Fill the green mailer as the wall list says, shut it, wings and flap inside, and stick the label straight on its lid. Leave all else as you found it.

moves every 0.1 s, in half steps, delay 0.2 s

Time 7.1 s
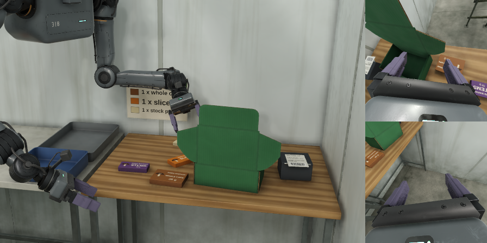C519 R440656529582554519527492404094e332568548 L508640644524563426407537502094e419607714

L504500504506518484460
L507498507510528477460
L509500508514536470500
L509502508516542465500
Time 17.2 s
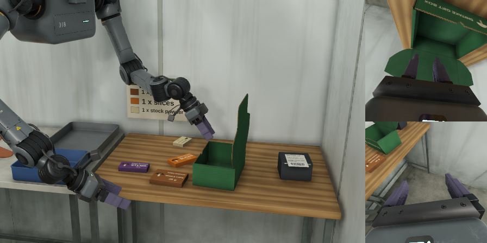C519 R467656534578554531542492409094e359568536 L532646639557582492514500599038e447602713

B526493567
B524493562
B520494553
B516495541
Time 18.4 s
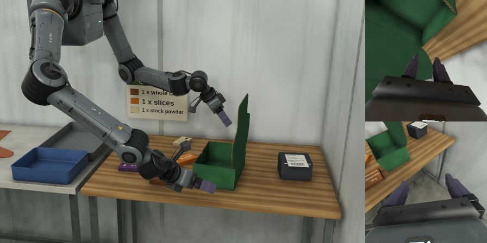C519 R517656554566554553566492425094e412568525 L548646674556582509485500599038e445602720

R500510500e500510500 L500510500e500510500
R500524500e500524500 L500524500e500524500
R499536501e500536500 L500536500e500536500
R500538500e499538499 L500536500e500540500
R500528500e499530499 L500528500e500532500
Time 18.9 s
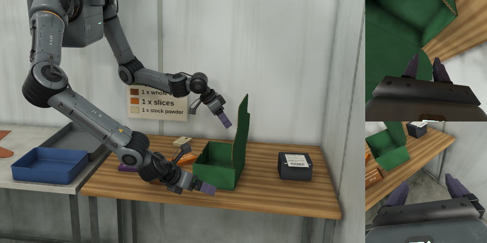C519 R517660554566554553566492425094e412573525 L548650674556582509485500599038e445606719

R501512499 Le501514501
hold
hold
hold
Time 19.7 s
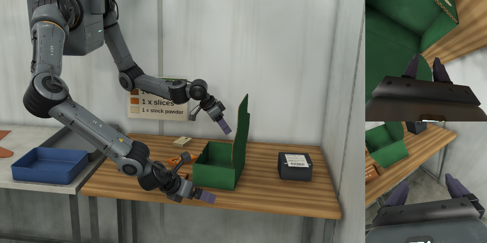C519 R517665554566554552566493425094e412577525 L548655674557582508486500599038e445610720

R484508532514524526500 L463500487519532512500
R478510542520532535460 L451500482523542513500
R473512546520536537460 L445502479525548515500
R474512549518538539460 L442506477525552517500
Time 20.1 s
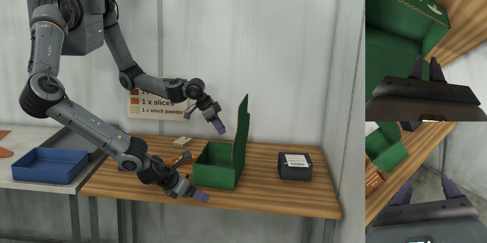C519 R513666561563562547551512415060e408577525 L540655671552585507509486599015e444610725

R475512551520540537470 L442510477525554517500
R476512549520544537500 L443514480523554516500
R472512551518544536500 L441518478522554515500
R474510549517546535500 L442520477522554515500
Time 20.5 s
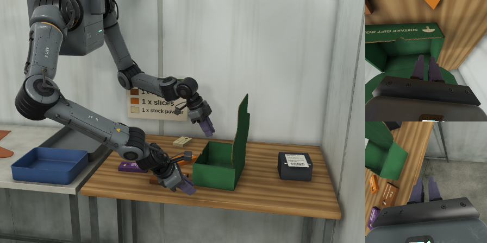C519 R507669572557573538516536408015e406580526 L527657666543590504550472582015e441611728

R472512548515548533500 L442524477519554515500
R474510549515548531500 L442528477516556515500
R474512549514550529500 L441532478516556515500
R474512549511552529500 L441534478515556514500
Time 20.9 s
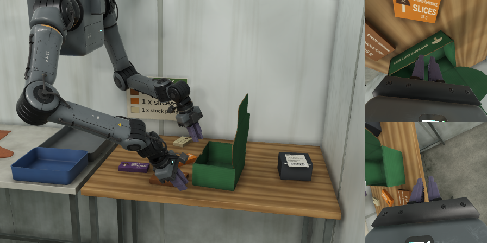C519 R501671583549582528472546415015e404585531 L514662661534594502582470549015e436613728

R474510549510552528500 L441538478513558512500
R474510549509552525500 L442542477513558512500
R474510549508554524500 L445542479510554512500
R472510548507556522500e495548561 L450540481509550511500
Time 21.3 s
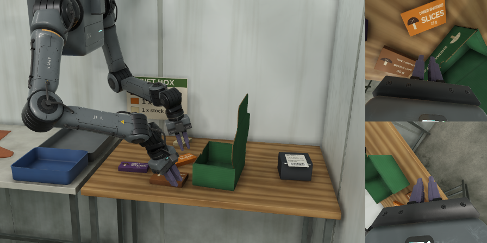C519 R495674594540590517433542438015e405594539 L501671656525597500597475505015e430614726

R474510549505556521500e493550570 L460534485506540508500
R471510549504556520500e493550575 L474522490503526506500
R474508549501558517500e489546580 L487510496502512504500
R474510549499558516500
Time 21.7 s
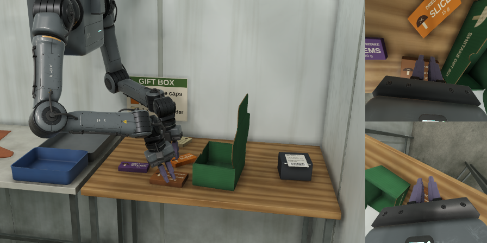C519 R489676604530595506408530475015e403605553 L492678652518598498595482474015e428615724

R473510546501554514500 L500500500500500500500
R476508541499550513500
R481504532498540509500
R488504522499526504500
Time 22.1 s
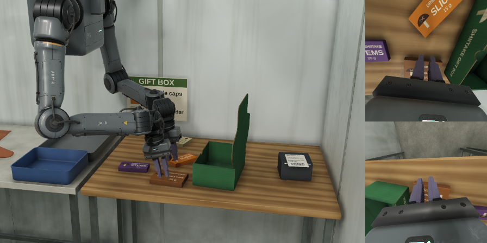C519 R483678615519598495403520516015e400612570 L492678652517598498595483473015e427615724

R495502509500512503500
R499500501
hold
hold
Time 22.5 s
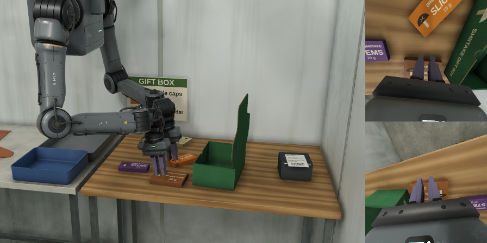C519 R482678618516598493405517528015e400613574 L492678652517598498595483473015e427615724

R503520500 L503518500
R507538498 L506536500
R510542495 L510540498
R508538497 L510538498499500499500
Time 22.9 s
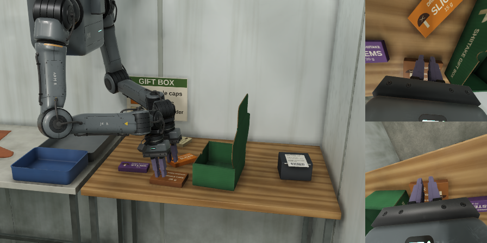C519 R482682618516598493405517527015e403612572 L492683652517599498595483473015e429614724

R507534498500500500500 L506536500
R504530498 L503530500
R505518507 L500516492
R503506514 L497506483
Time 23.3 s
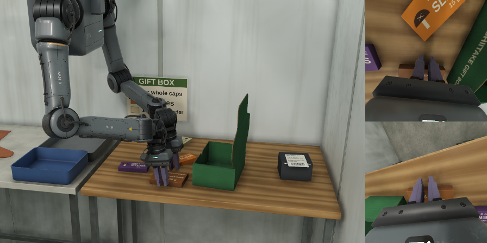C519 R484690617516598493405517527015e408611569 L494690652518598498595482473015e432614723

R505500518 L497500483
R505500515 L497498486
R503500508 L495498490
L495500490
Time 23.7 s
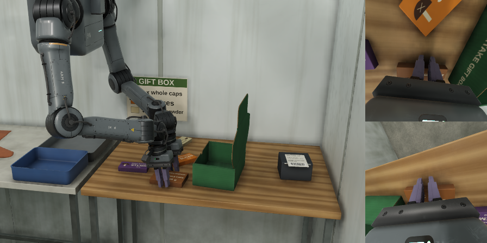C519 R485691620516598492405517527015e410612571 L493691649518598498595482473015e433614721

hold
hold
R502482507 L497480492
R502462510 L497462492
R502448513 L496450496
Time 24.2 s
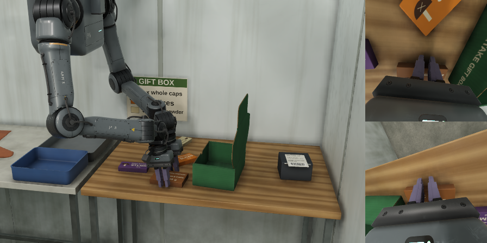C519 R485691620516598492405517527015e409612571 L493691649518598498595483473015e433614721

R501440517 L496442499
R498430523 L496430504
R500418527 L496418510
R508412532 L502412515497502500500
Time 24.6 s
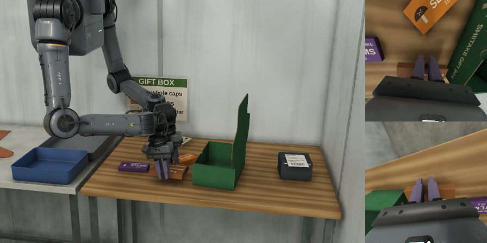C519 R484679621516598492405517527015e404614577 L493679650518598499595483473015e429615723

R520414535 L513414518
R538422535 L535422518499502501500
R557434536501502499500 L553434519
R575454531 L570454516497502500500
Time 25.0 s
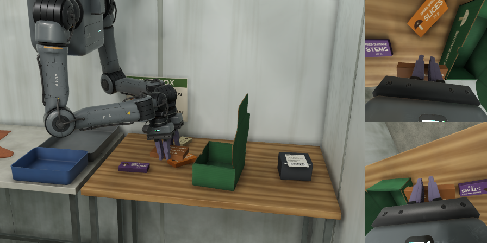C519 R487661626516598492405517527015e403616592 L495661655518598499594482472015e424615719

R586472528 L581476512
R590490523 L585494508
R593504520 L588506505
R591516519 L588516502
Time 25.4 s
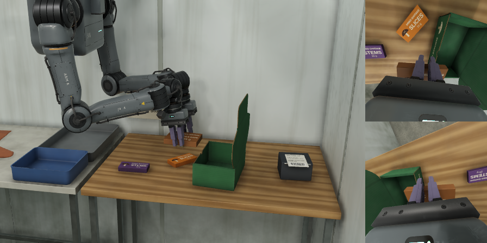C519 R503653631515598491406517528015e419614600 L512653660517598498594483472015e432614711

R591522516 L586522501
R588524514 L583526498499502499500
R584524512 L579528497
R567520513 L564522496
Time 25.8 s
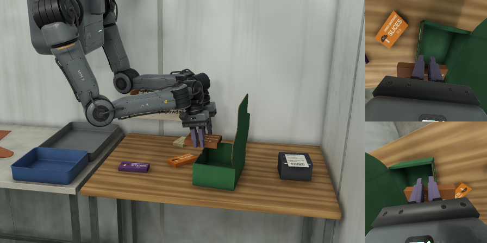C519 R522658633515598491406517528015e438607599 L531657662517598498594483472015e447609709

R547514511 L542516496497502500500
R524508509 L520510494
hold
hold
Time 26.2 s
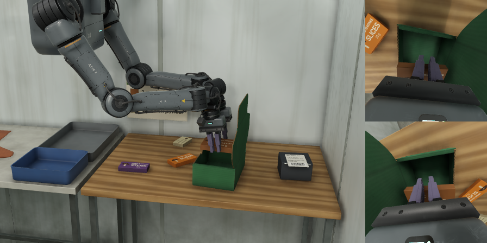C519 R535662634515598491406517528015e448602599 L544662663517599498594483472015e456604707

hold
R503518508503500500500 L498518493
R505540507 L500540492
R506556508 L500558492
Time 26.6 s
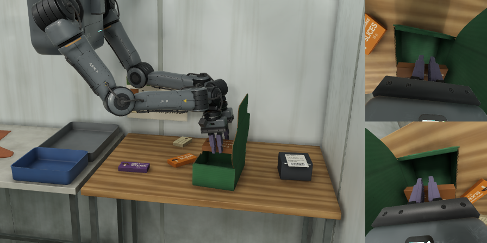C519 R535663634515598491406517528015e448601599 L544663663517598498594483472015e457604708

R506566508 L501568490
R506568508 L501570490e512492490
R505564507 L500566489e512490484
R505550507 L498554490
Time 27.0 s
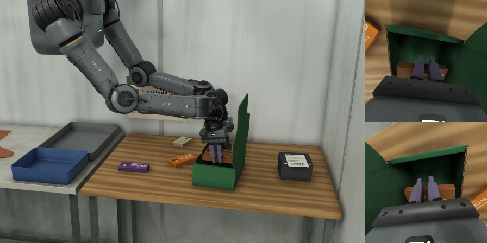C519 R536676634515599491406517529015e452599599 L545676663517598498594483472015e460602707

R506538508503500497500 L500540492
R506530508 L500532492
R502526507501500499500 L498526490
R500514503 L500516497
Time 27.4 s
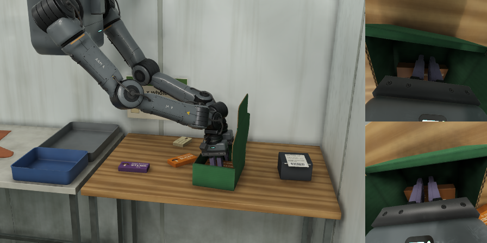C519 R536688634515598492406517529015e455596602 L545687663517598498594483472015e463599705

R500502500 L502504504
R498498493 L503500508
R497500489 L502500510
L502500507
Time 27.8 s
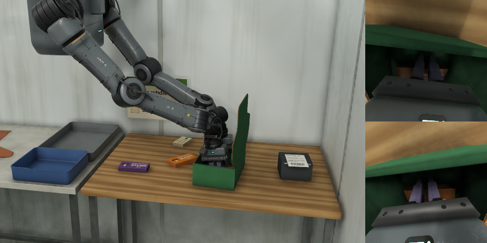C519 R536690633516598492406517529015e455596602 L545690664517598497594483471015e464599704

R500500497
hold
hold
R497482500 L500480500
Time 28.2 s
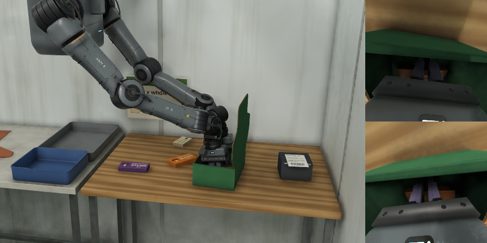C519 R536690632516598492406517529015e455597601 L546690665517598497594483471015e464599705

R496462502 L499454499
R496440502 L497428500
R497422500 L494410503
R497414500 L497398503499494499500
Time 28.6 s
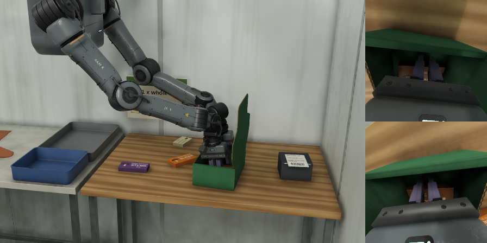C519 R535684632516598492406517529015e451599598 L545683664517598497594483471015e460602708

R497416500 L497400503496484496500
R497436500 L500426500490466493500
R499458501 L501456499481450491500
R499478501 L503470497477444490500
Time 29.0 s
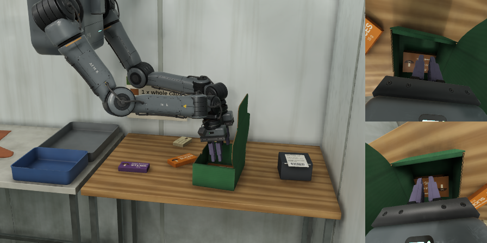C519 R535666632516598492406518529015e447602597 L545661665521598496596479480015e454606709

L503472497477444490500
L504472496476444491500
L504472498473444491500
L504472498473446491500
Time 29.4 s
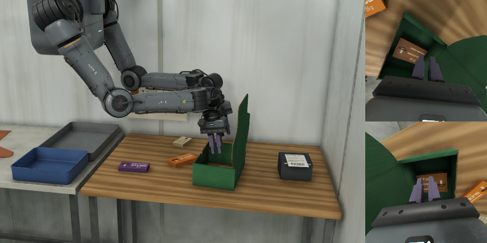C519 R534662632516598492406517529015e447602598 L545654665531595490593472525015e447609709

L504472498471448493500
L504470498469448493500e468508481
L504470498467448494500
L503472497467452494500
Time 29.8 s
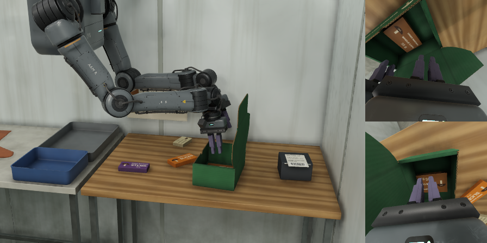C519 R534662632516598492406517529015e447602598 L546648664542589485572478566015e440611707

L504476498469458496500
L503482500477466498500
L501486499484478499500
L500492500491490498500
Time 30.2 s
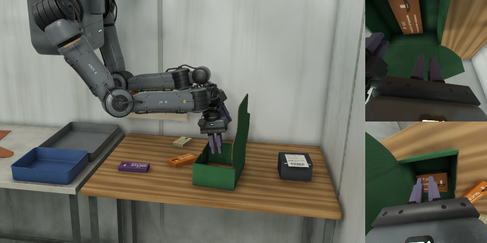C519 R534662632516598492406517529015e447602598 L547642664551583480543495590015e434612702

hold
hold
hold
hold
